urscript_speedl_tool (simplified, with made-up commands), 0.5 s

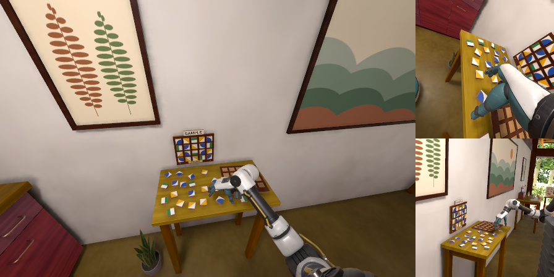R 66 623 450, 0 100 0, -92 0 39, 96, tips 15 -12 123, 23 106 124, 6 106 125, -10 40 66, -22 39 60. Base. Camera 730, 0 52 86, 100 0 0

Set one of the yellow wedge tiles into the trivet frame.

speedl(in_tool([0.001, -0.001, 0.000, 0.00, 0.00, 0.00]), a=5)
rq_move(0)
set_thumb([0.000, 0.000, 0.000])
set_index([0.000, 0.000, 0.000])
set_middle([0.000, 0.000, 0.000])
set_ring([0.000, 0.000, 0.000])
set_little([0.000, 0.000, 0.000])
set_base([-0.002, -0.027, 0.235])
